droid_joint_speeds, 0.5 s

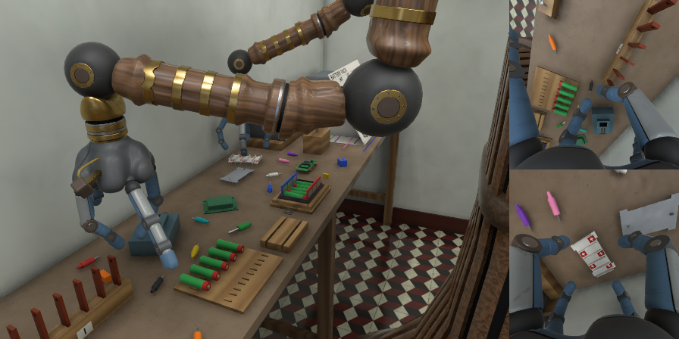R joints 43 47 -92 60 52 -69 0, 704 -303 66, 0 0 -100, 90 43 0, 123, tips 0 -71 179, 71 0 179, 0 71 179, -71 0 179. L joints 6 3 17 101 0 -103 -133, 522 419 157, 0 0 -100, 34 94 0, 19, tips 0 19 179, 146 0 157, 0 -19 179, -146 0 157. Torso joints 633. Base. Camera 34 820 513, 46 -80 -39, -88 -47 -5

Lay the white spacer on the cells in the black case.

[-0.12, -0.04, 0.07, -0.24, 0.04, 0.13, -0.10, 0.37, 0.000, 0.000, 0.000, 0.000, 0.000, 0.000, 0.000, 0.000, 0.000, 0.000, 0.000, 0.000, 0.00, 0.00, 0.00, 0.00, 0.00, 0.00, 0.00, 0.90, 0.000, 0.000, 0.000, 0.000, 0.000, 0.000, 0.000, 0.000, 0.000, 0.000, 0.000, 0.000, 0.000, 0.000, 0.000, 0.000]
